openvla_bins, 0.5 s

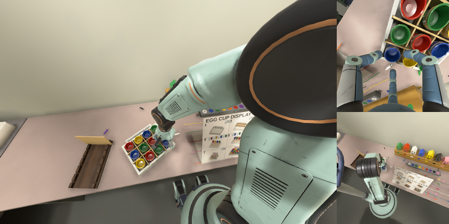R -14 152 613, 0 59 80, -51 -69 51, 55, tips 0 -35 146, 31 18 147, -32 19 147. Base. Camera 685, 0 -60 -80

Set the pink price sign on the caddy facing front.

96 100 88 127 93 80 98 128 128 128 128 128 128 128 128 128 128 128 128
